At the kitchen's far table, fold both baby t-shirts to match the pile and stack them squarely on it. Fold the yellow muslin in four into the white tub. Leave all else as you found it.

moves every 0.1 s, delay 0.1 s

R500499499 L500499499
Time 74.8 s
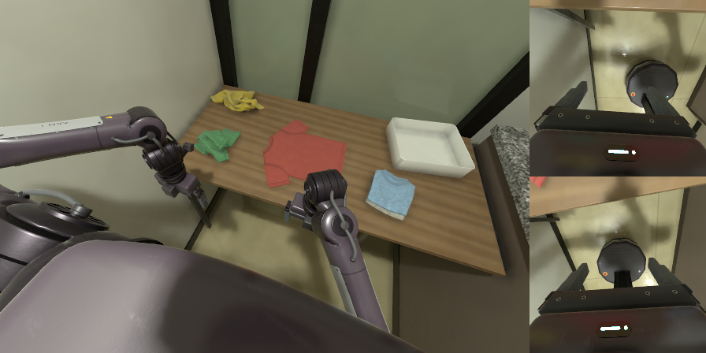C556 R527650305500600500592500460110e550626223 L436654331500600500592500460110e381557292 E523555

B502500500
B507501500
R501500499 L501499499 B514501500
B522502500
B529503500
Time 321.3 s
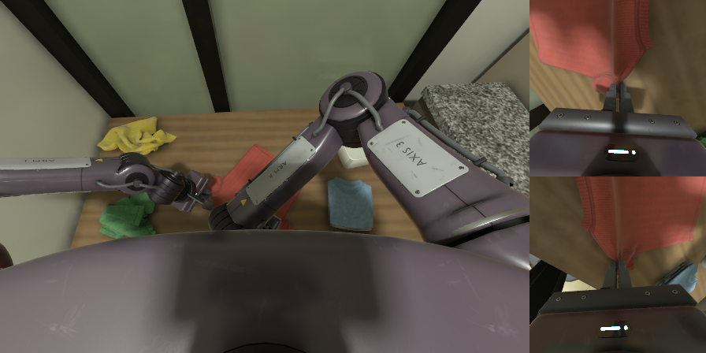C564 R501667282519594527552467579003e533566307 L450669313519594529448534422005e376560274 E500564

R501503499 L502501501499500501500
R502507500498500501500 L503503503497499502500
R502509501497500503500 L504505505496499502500
R503511502497501504500 L505507506496500503500
R504511502496501503500 L506508506496500503500
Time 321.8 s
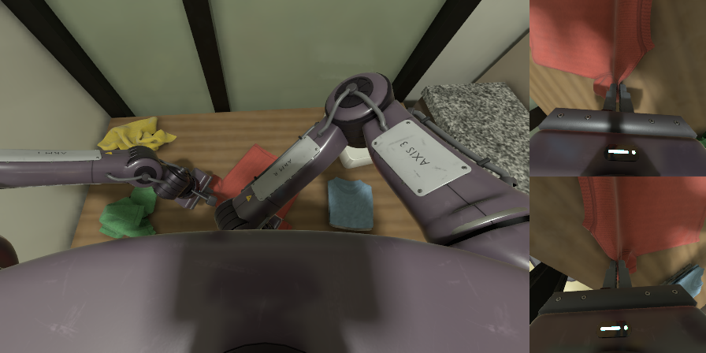C564 R501671283515596524553472580003e538567308 L451671315516596523447528420005e380561280 E500564

R504511502496500503500 L506509506496500503500
R504511503496500503500 L505509506496500503500
R505510505496500502500 L506509506496500503500
R506507506497500502500 L506509506496500503500
R505505506498500502500 L505507506497500502500
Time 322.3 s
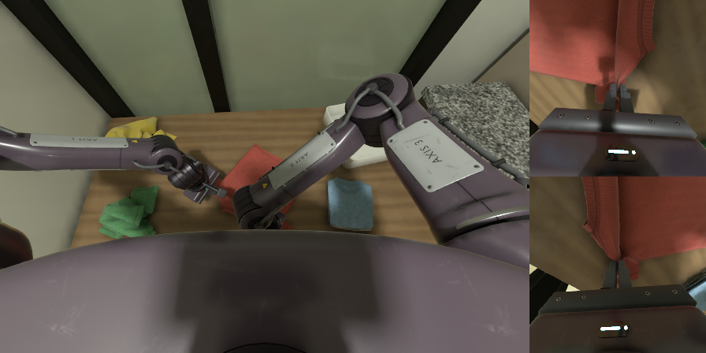C564 R503677285512598517554479581003e545568309 L454676319511598516446520418005e387563287 E500564

R504503504 L503503504
R502501500499500501500 L501501500
hold
hold
R501500499500500500520 L501499499500500500519
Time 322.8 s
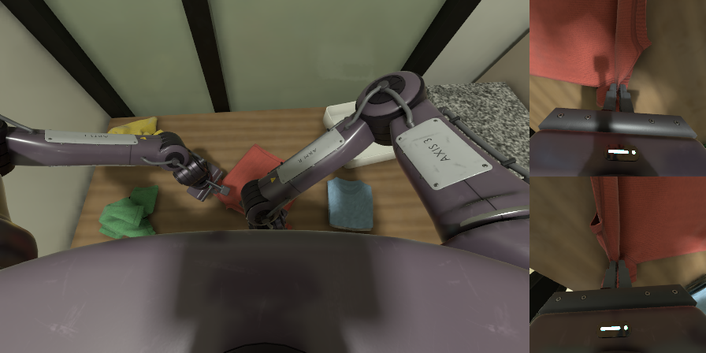C564 R504678287510598515555482582003e549568309 L454678320510598515446518418005e390565290 E500564

R501500500
L501499500
hold
hold
hold
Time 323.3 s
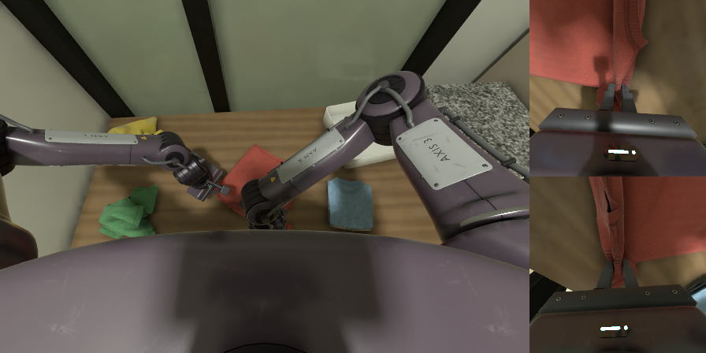C564 R504678287510598515555482582023e549568309 L454678320510598514446518418024e390565290 E500564

hold
hold
hold
hold
R498497495 L498496494
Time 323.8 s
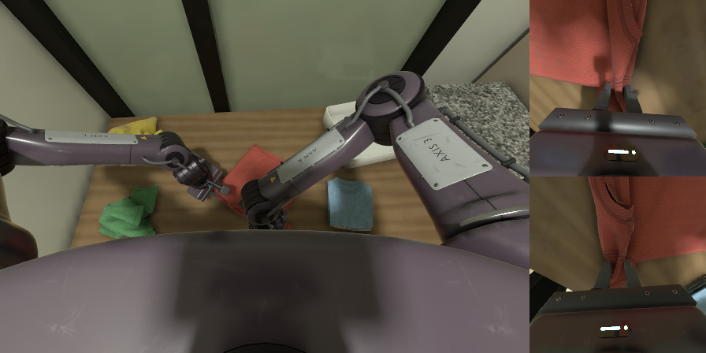C564 R504678287510598515555482582023e549568309 L454678320510598514446518418024e390565290 E500564

R496494492 L495493489
R497491492500499500500 L494491489499499501500
R499489494499496500500 L493489493
R504487497497492501500 L493486497498497502500
R510485500496488501500 L492485498496495502500
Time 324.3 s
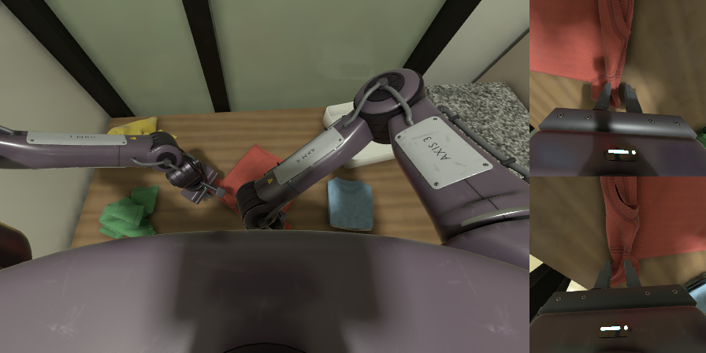C564 R504673284508599513549484585023e550565310 L450673317508599513447515416024e386562287 E500564

R516483501495486502500 L491483499495494502500
R522482501495486502500e531475502 L490482499496494503500
R529481502495486501500e537472500 L491481500496494503500
R534480503495487501500e546472496 L491480501495495503500
R537480505496488502500 L492480503496495503500
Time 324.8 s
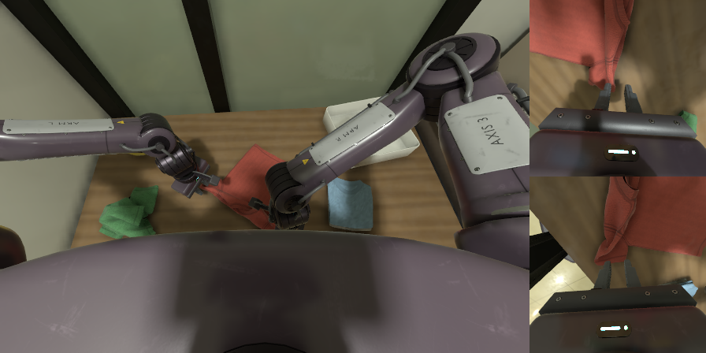C564 R516663286503600506526494596023e568552310 L445663317503600505457505410024e385557286 E500564

R539481506496488502500e561483481 L493480504497495502500
R537483507496489501500e564496473 L494482504497496502500e502490504
R534485507497492501500e557502471 L495484504497497502500
R521491504499495500500e532502481 L497490502498498501500
hold
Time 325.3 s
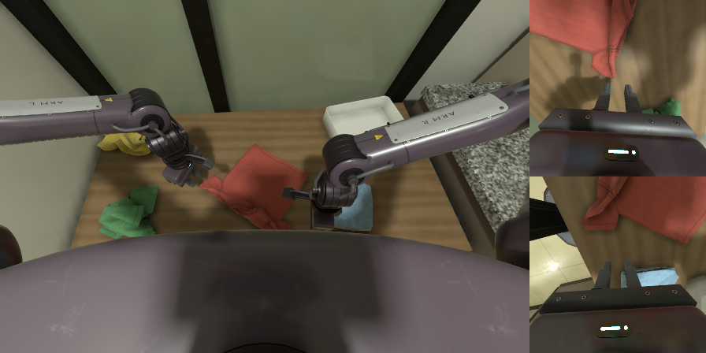C564 R533655289500600500509500600023e596548298 L441655319499600499463499407024e384552287 E500564

hold
hold
hold
hold
R491500505499503502476 L512500501499501500476
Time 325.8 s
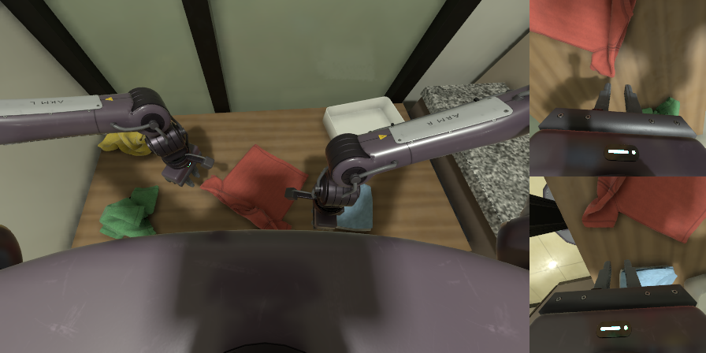C564 R534655289501600500508500600023e597549298 L441655319500600499463499407024e385552287 E500564

R480501512498506503500 L523501504497502500500
R474503516497508503500 L528503506496503500500
R471505517496509504500 L529504506495503500500
R470506516496509505500 L530505505495503499500
R470507516497510505500e483507509 L530507504495503499500
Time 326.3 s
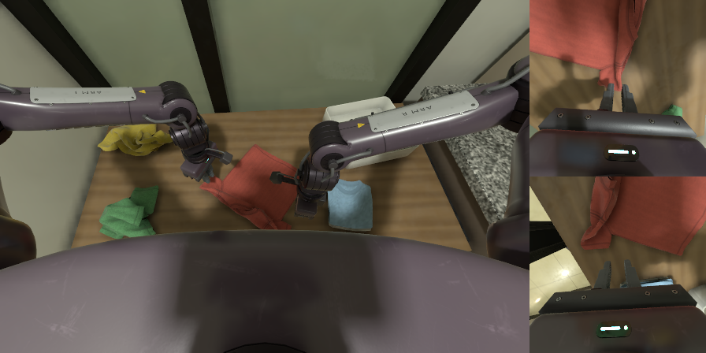C564 R519658298493600494523507597017e589553302 L456658322500600491458492409000e397555298 E500564

R472509515497510505500 L529509504494504500500
R473511514496511505500 L527511504494504500500
R476513513496512506500 L525513504494504499500
R479515512496511506500 L521514503494504499500
R483515509496511505500 L516515501494504499500
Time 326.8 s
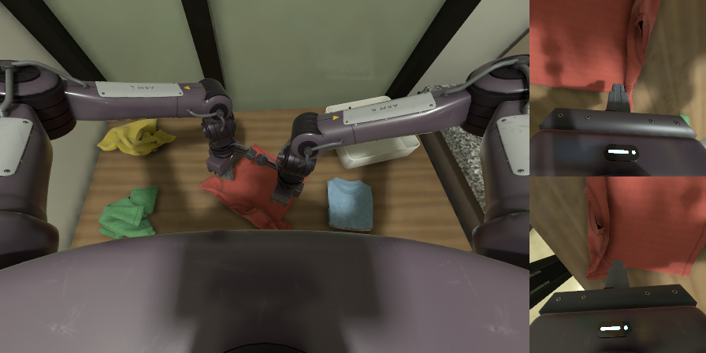C564 R505664306482598489541518589000e582560305 L470664325500598479451482414000e414561306 E500564

R487515506497511505500 L512516500494504500500
R491516503497510505500 L507516499495504500500
R495516501497509504500 L503515499496503499500
R498517499 L501516499
R500517499500501501500 L500518499499500500500e512508500
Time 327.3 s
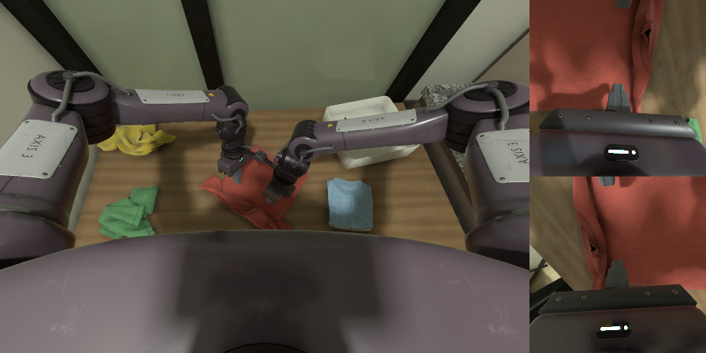C564 R500672308473595487554526580000e581567304 L473672325499596471446475419000e423566308 E500564

R500517499 L499518499
R500516499e492507501 L500515499
R500509499 L500509499
R500502499
hold
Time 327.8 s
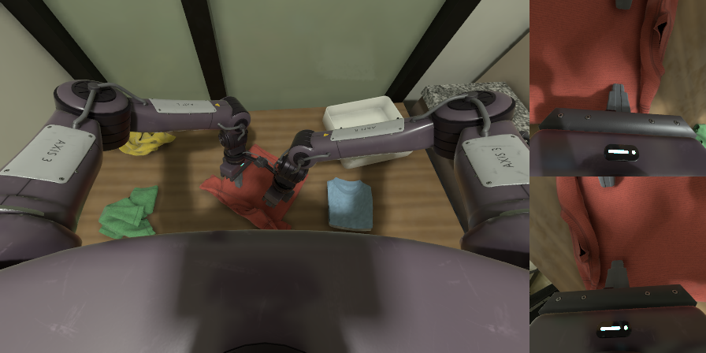C564 R501680308473595487554526580000e580571303 L473680325499595470446474420000e427570308 E500564

hold
hold
hold
R499499499 L499499499
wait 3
R500500499
R500501499 L500500499
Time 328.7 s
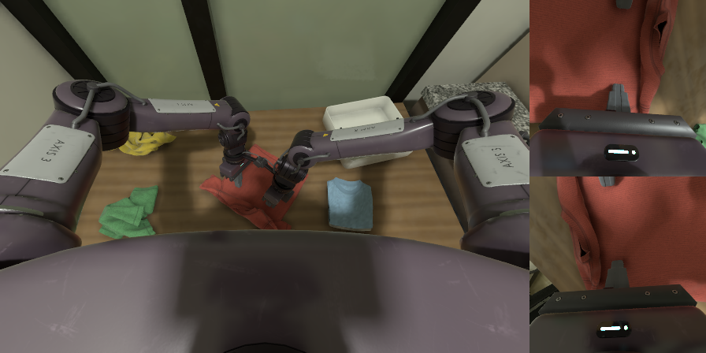C564 R500680308473595487554526580000e579571303 L473680325499595470446474420000e427570308 E500564

R499501499 L500501498
R499501499 L500501498
R499502499 L499501498
hold
R500501499 L500501499
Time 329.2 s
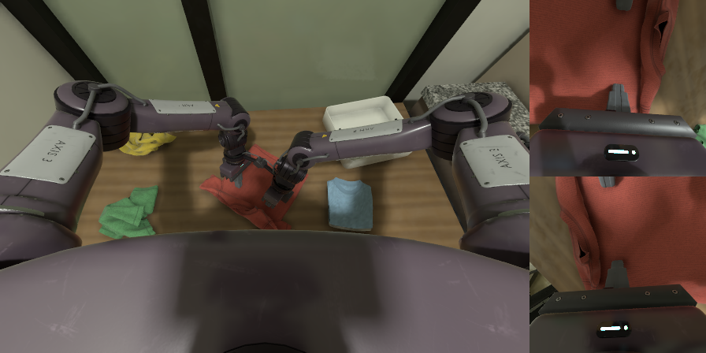C564 R500681308473595487554526580000e579572303 L473681325499595470446474420000e427570308 E500564

R500501499 L500501499
L500501498
hold
hold
R499501498500500500510 L499500498501500500510
R498501497502500499500 L498500497502500499500
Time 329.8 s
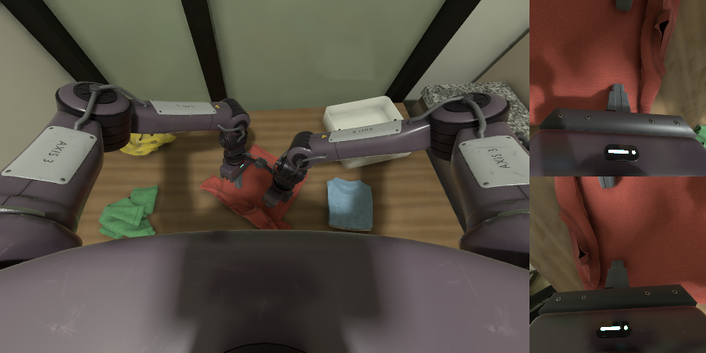C564 R500681308473595487554526580000e579572303 L473681325499596470446474419000e427571308 E500564

R497501495503500498520 L497499495503501498520
R497500493505500496500 L497499494505501496500
R498502495507500494517 L496500494507500495525
R497502495507500495500 L496501495507499496500
R498502495505500497510 L497501495505500497510
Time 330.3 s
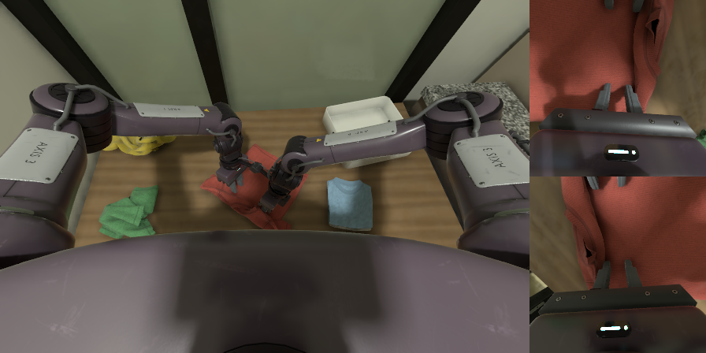C564 R498681306478597494555517582029e576572305 L472681323504597478445484418029e418570306 E500564

R497501494503500498500 L498500495503500497500
R498501495503500498511 L497501495502500498510
R497501494502500499500 L497500494502500499500
R498501494502500499509 L497500494502500499510
R497501493 L497500494501500499500
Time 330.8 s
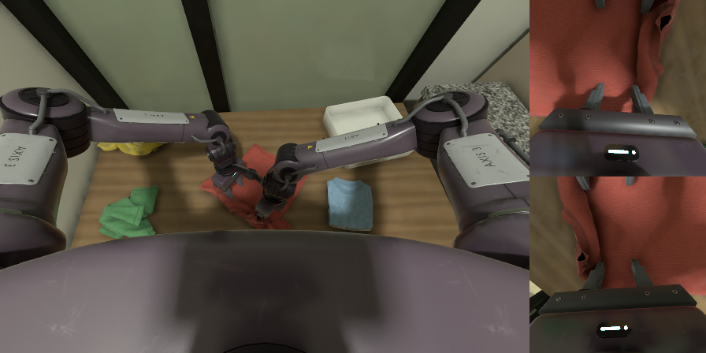C564 R497681304482598502556508583049e573573305 L470681321508598485444492417049e411569303 E500564

R497501494501500499510 L497501494501500499510
R497501493 L497501494
R497501494501500500510 L497502494501500500510
R497501494 L497502494
R498501495500500500510 L497501494500500500510
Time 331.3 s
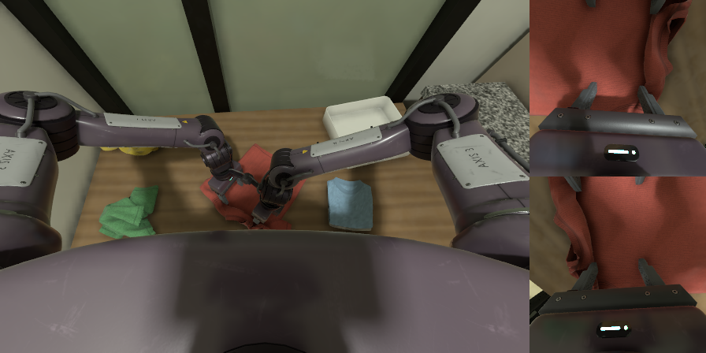C564 R495681301484599505556505583078e570574306 L469681318510599488444495417078e407569301 E500564

R497501494 L496501494
R497502494500500500510 L497501495500500500510
R497501493500500500500 L497501493500500500500
R498501494500500500510 L497502494500500500510
R497501494 L496501494
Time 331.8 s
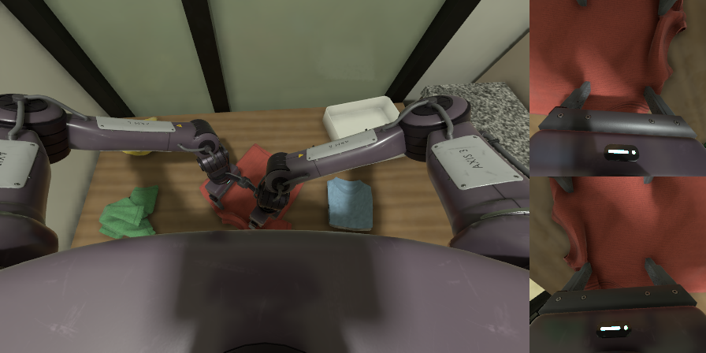C564 R493681298485599506556504583104e568575306 L467681315511599489444496417104e404569300 E500564

R497501495 L497501494
R498501496499500500497
R499501497499500500490
R499501497499500501490
R500501497499500501490
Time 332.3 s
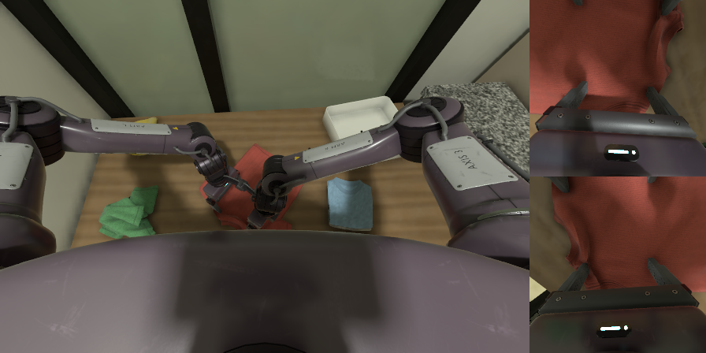C564 R492681297486599506556503583105e567576305 L466681314511599489444497417108e402569299 E500564

R500500498499500501509
hold
R500501498
hold
R501501499
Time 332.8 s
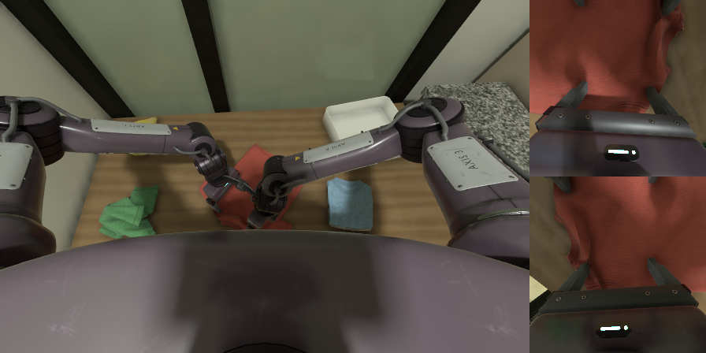C564 R492681297485599506556504583107e567576306 L466681314511599489444497417108e402569299 E500564

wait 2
R499500497 L499501496
R497500494 L497500493
R496499493 L496499491
R496498493 L496498491
R497497494500500500500 L497497492500500500500
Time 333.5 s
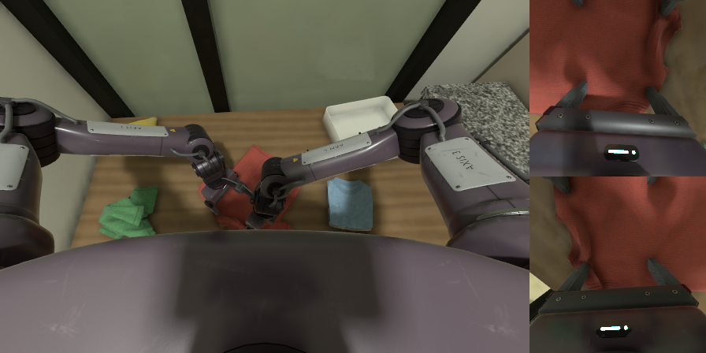C564 R491681295485599505556504583107e566577305 L464681311511599489444496417108e401568297 E500564

R499496496500500500490 L497496494500500500490
R500495497500500500490 L497495496500500500490
R502495499500500499492 L497494498501500501492
R504494500499499498500 L496493500
R506492502499498497500 L496493500502500502500
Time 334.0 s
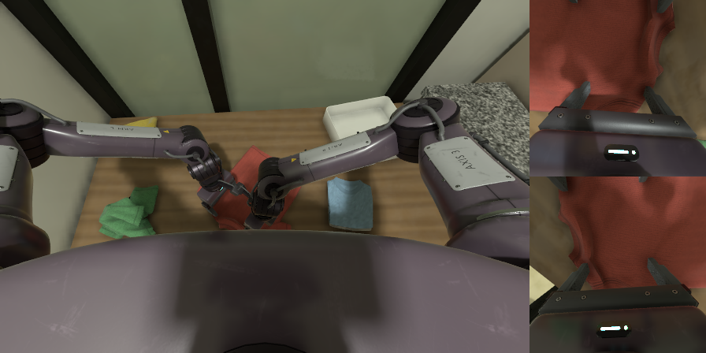C564 R491678294486599505555504583098e566576306 L462678310510599490444497417098e398567296 E500564

R510491504499499497500 L496491500502500502500
R513490505499499498500 L496490500502500502500
R516489507499499498500 L496489501502500502500
R518489508499498497500e510487502 L496488502502500502500
R521488511499498497500e512484502 L497487502502500502500
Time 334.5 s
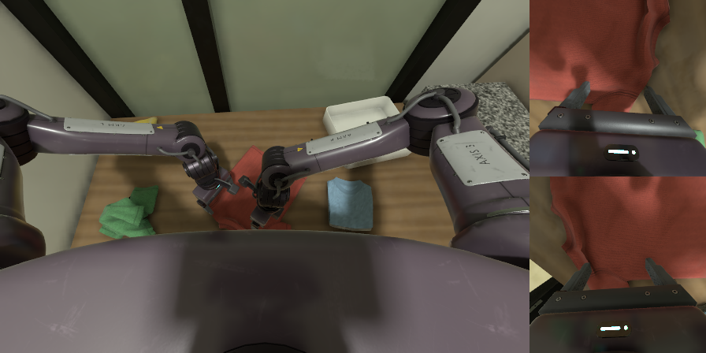C564 R498673298491600503553502585099e570571307 L459673310506600494445498417100e396564295 E500564

R523487511499499497500e516483501 L497487503502500502500
R525486513499499497500 L497486503502501502500
R526486514 L497485504502500502500
R527485514499499498500 L497485504501500502500
R527486515499499497500 L497486505501500502500
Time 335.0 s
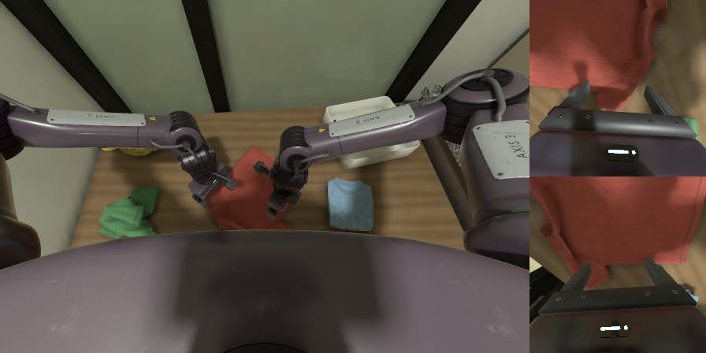C564 R510666304495600501552502586099e578563306 L458666313503600497444499417100e394560295 E500564

R526486516500499498500 L497486506501500502500
R525487515500499498500 L498486506502500501500
R524488514499499498500 L499487505502500501500
R521489513 L499489504
R513493507500500499500e506491498 L499494502500500501500e503493503
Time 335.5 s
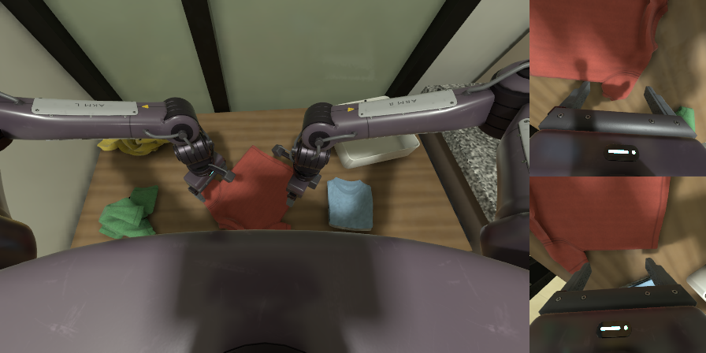C564 R524659313499600499550501587099e588556303 L456659316501600499444500417100e393556295 E500564

Le503496503
hold
hold
L500499499
R500500500500499500508 L501499498500500500508
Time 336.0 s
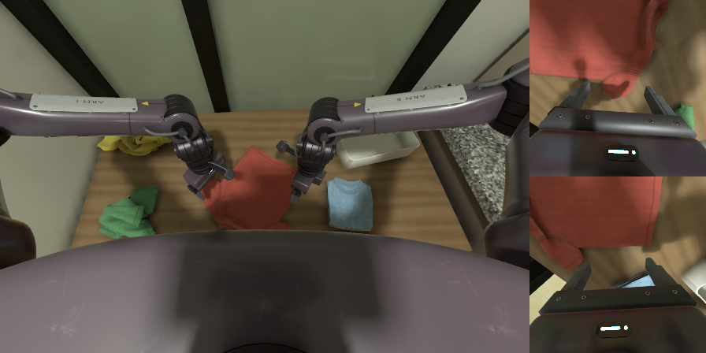C564 R526658314500600499550501587099e590554302 L456658317500600499444499417100e394555296 E500564

R497500504500496500500 L503499496500496500500
R494499507500493500500 L505500493500493500500
R492499509500491500500 L507500491500491500500
R492500510500490500500 L507500491500490500500
R492500511501490500500 L507500490500489500500
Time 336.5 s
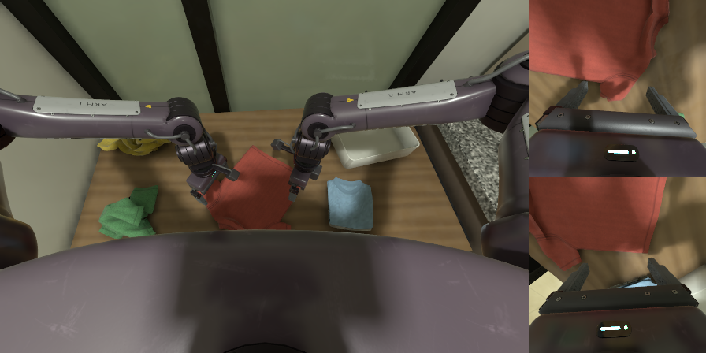C564 R523658319500600499538501593107e586554304 L459658313500600499456499410108e395556296 E500564

R492501511501490500500 L508500490500489500500
R491501511500489500500 L508501490501488500500
R491501511500488500500 L508501490501487500500
R491501512500487500500 L508502489500487500500
R491502511500487500500 L508502489500487500500
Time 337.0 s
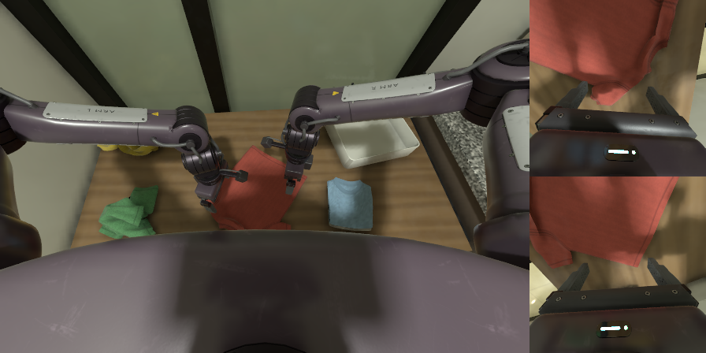C564 R518659325500600499519501598107e581553306 L462659309500600500476500403108e396559297 E500564

R491503512501487500500 L508502490500486500500
R491503512501486501500 L508503490500485500500
R491503511500485501500e484497505 L508504489500485501500
R491503511500485500500 L508504489500485501500e508505505
R492503511500485500500 L508504490500485500500e507504504
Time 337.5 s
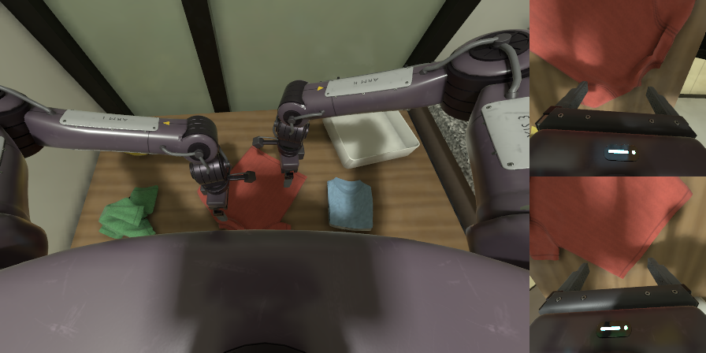C564 R513661333500600499489501599107e571552309 L467661303500600500507500400108e400563299 E500564

R492504510501485500500 L507504491500484500500
R492505510501485500500 L507505491500484500500
R493505509500485500500 L507505491500484500500
R494506508500484500500 L506506492500483500500
R494506508501484500500 L506506493500483500500
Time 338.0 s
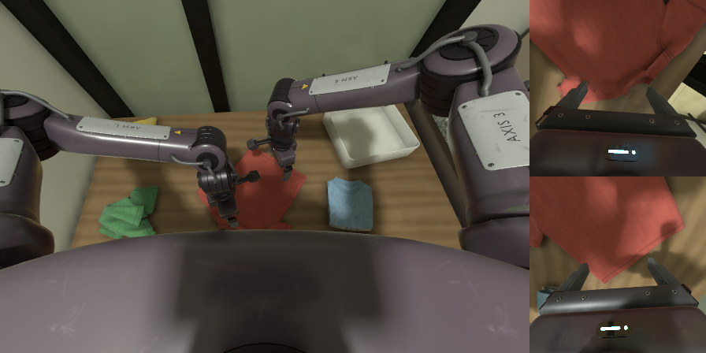C564 R508664338500600500460501592107e563552311 L471664299500600500538500407108e403567299 E500564

R495506507501485500500 L505506493500484500500
R496506506500485500500 L504506494501484500500
R496506504500484500500 L504506495501484500500
R496506504500485500500 L504506495500484500500
R497506503500485501500 L503507496500484500500
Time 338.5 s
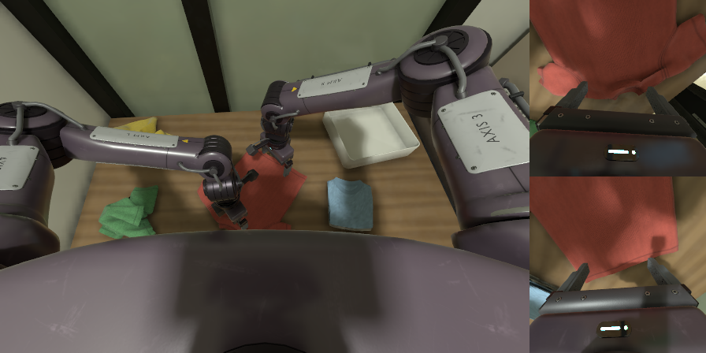C564 R506668342501600500436500577107e558553311 L473667296500600500562500422108e404572299 E500564

R498506502500485501500 L502507496500485500500
R499506502501486500500 L502506497500485500500e502503500
R500506501501487500500 L502506498500486500500
R500507500500490500500 L501506499500490500500
R500507499500493500500e497510499 L501507499500493500500
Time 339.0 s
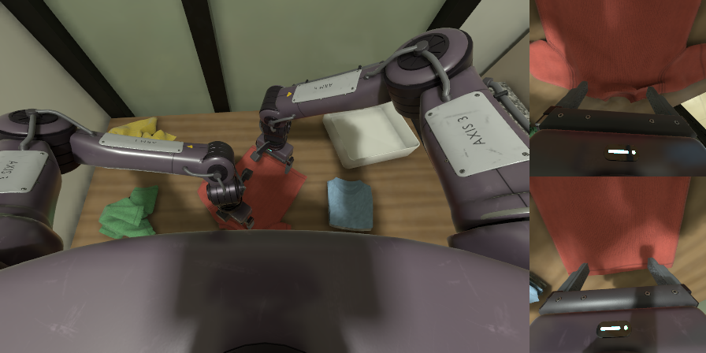C564 R505672344500600500418500557107e553555311 L474672295500600500582500443108e405576298 E500564

R501507498 L500507499
R502508499 L500508499
R500508499 L500509499
R500508499 L500509499
R501508499 L500508499
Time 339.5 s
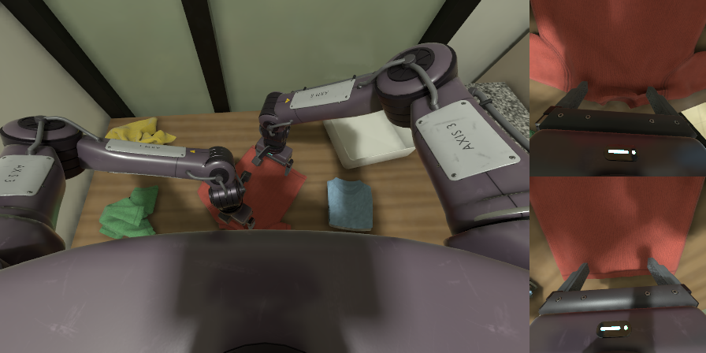C564 R505676343500600500416500554107e553558311 L473677295500600500584500446108e406578297 E500564

R501508499e499511498 L501508499
R500508499e498512498 L501508499
R501507499e498511498 L501506499
Re499508499 L501503499
R501500499
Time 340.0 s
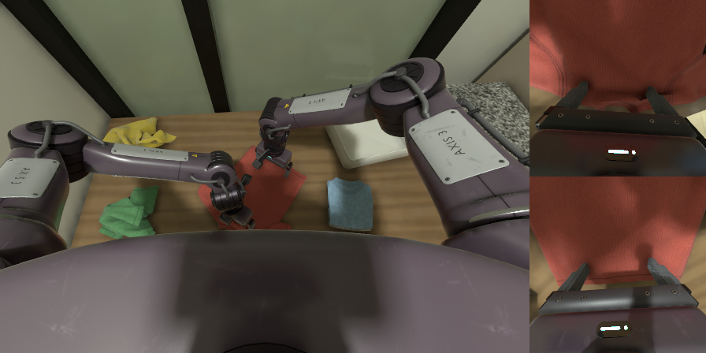C564 R505681343500600500416500554107e553564310 L474681295500600500584500445108e406580296 E500564

hold
hold
hold
R500500499 L500500499
R501501499 L500501499
R501502499 L500502499
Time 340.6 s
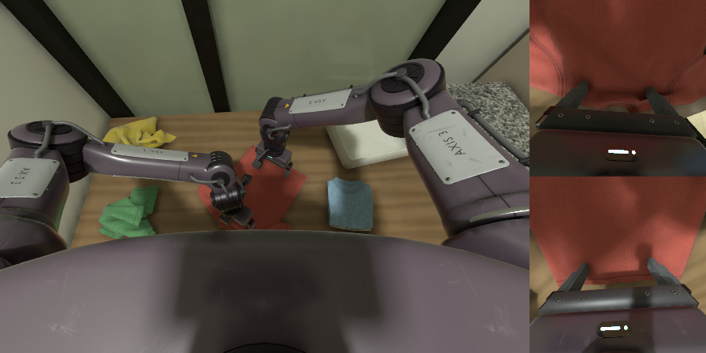C564 R505681343500600500416500554107e553564310 L474681295500600500584500445108e406580296 E500564

R501502499 L501502499
R500502499 L501501499
R500502499
hold
L500501500
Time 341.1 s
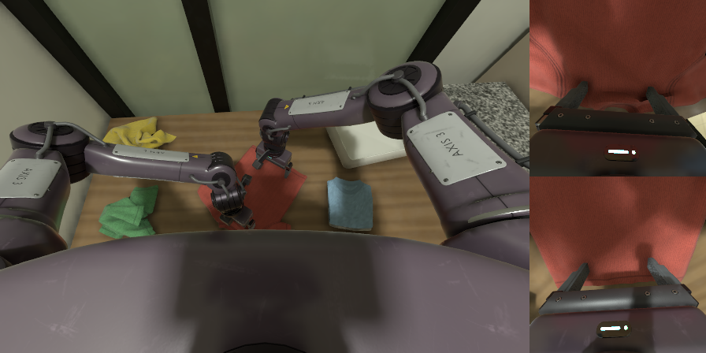C564 R505682344500600500416500554107e552565310 L474681295500600500584500445108e407580297 E500564

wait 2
R501502498
R504502497500504500500 L497501503500504500500
R507502495500508500500 L493501506500508499500
R509502494499510500500 L491501508500509499500
R509502494499511500500 L491501509500510500500
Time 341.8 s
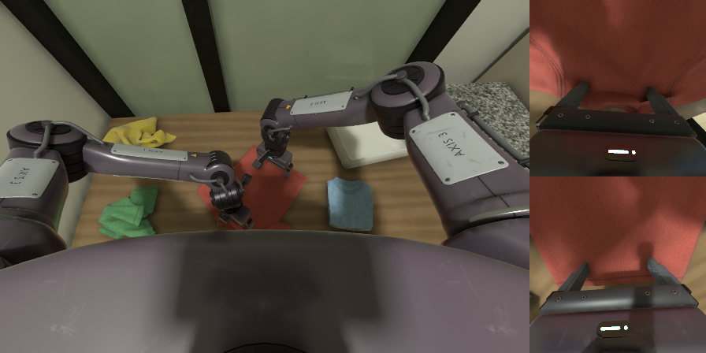C564 R506682343500600500419500559107e554565310 L472682297500600500580500441108e406579296 E500564

R509502494500511500500 L491501510500511500500
R508502494500510500500 L492501510500510499500
R508502493500510500500 L492501510500510499500
R508502493500511500500 L491501510500510500500
R507502492500511500500 L492501510500510500500
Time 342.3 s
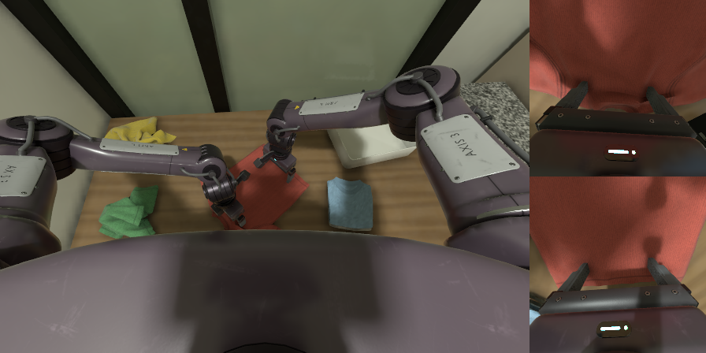C564 R510682341500600500432500574107e559566310 L468682302500600500568500426108e403576296 E500564

R507502492500510500500 L493501510500511500500
R506502492499510500500 L493501511500511500500
R506503492500511500500 L492501511500510500500
R505502491500511500500 L493501511500510500500
R505502490500511500500 L493501511500510500500
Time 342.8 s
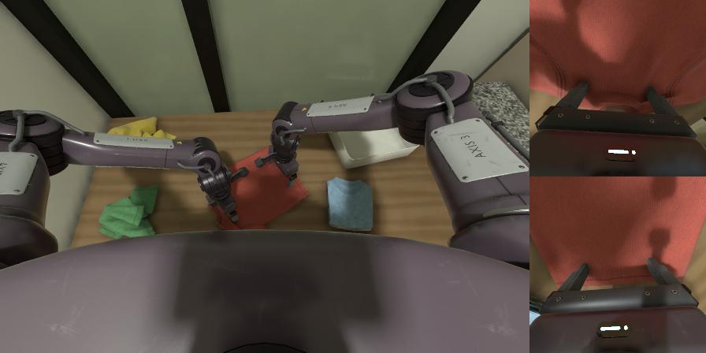C564 R513682338500600500450500586107e565567309 L463682308500600501550501414108e401573297 E500564

R504502491500510500500 L493501511500511500500
R504503491499510500500 L494501512500511500500
R504502491500511500500 L495501512500510500500
R503502490500511500500 L495502512500510500500
R503502490500511500500 L495501512500510499500
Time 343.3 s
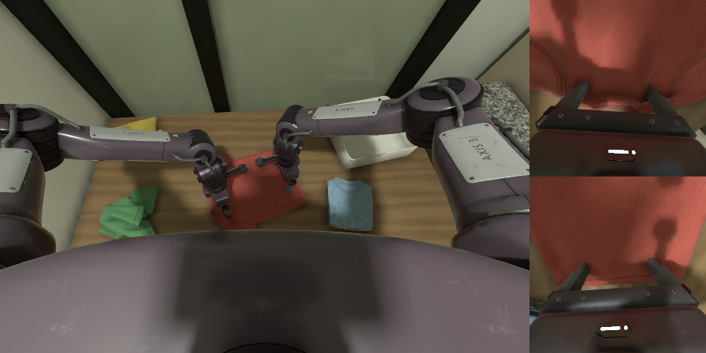C564 R514682334500600500468500595107e569569307 L460682315500600501532501405108e401570298 E500564

R502502490500511500500 L495501512500510500500
R501502490500510500500 L495501512500511500500
R501503490500510500500 L496501512499511500500
R501502490500511500500 L496501512500510500500
R500502490500510500500 L497501511500509500500
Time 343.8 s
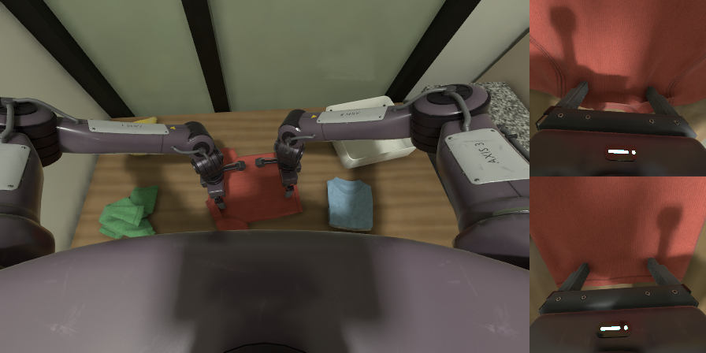C564 R515682330500600500486500599107e572571306 L458682322500600500513500401108e402568299 E500564

R500502493500506500500 L498501507500506500500
hold
hold
hold
L500495500500500500460
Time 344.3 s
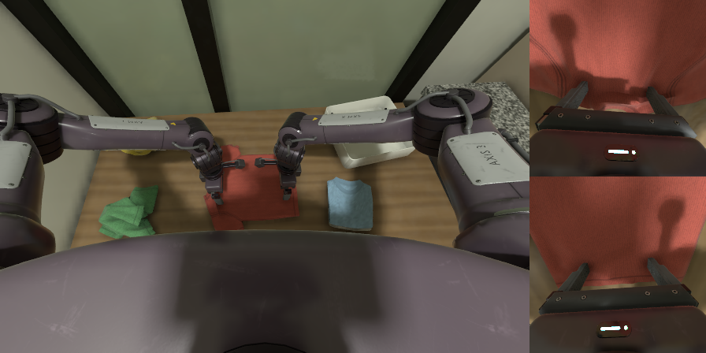C564 R515682328500600500494500600107e573572306 L457682324500600501506501400108e402568299 E500564

L499490500499501500490
L499487500499501500490
L498486499500501500460
L497488499500501500460
L495492500500501500460
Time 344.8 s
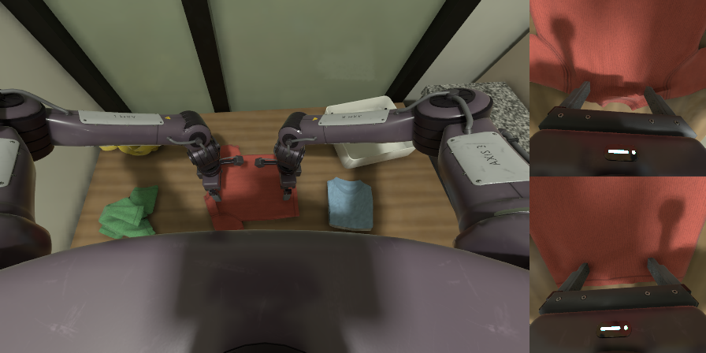C564 R515682328500600500494500600107e573572305 L456676324500600500505500400098e400565298 E500564

L491497500500501500460
L485499500
L482500499
L482501499
L487501499
